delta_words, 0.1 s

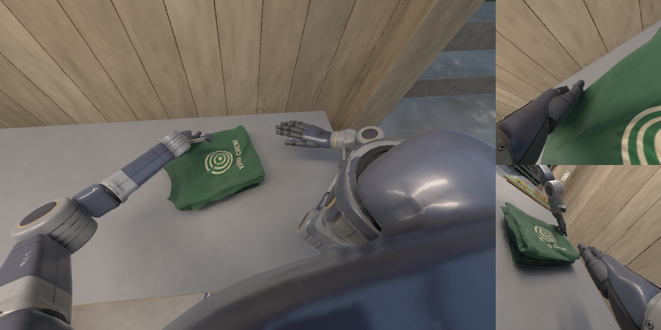R 182 564 423, -39 90 21, -80 -44 41, 29, tips 56 104 74, 27 144 97, 5 153 102, -18 144 97, -40 123 85. L -236 631 464, -2 100 7, 29 7 -96, 0, tips 64 -96 79, 23 -80 105, 5 -83 111, -13 -78 106, -32 -69 91. Base. Head -28 58. Camera 688, 0 85 53, 100 0 0

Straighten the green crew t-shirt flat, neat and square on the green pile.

R right 0 close 1t500500500i500499500m500500500r500500500l500500500 L right 2 up 1 near 1 tipnear 1 ccw 2 open 1t500500500i500500500m500503500r500500500l500500500 B500500500 E500500
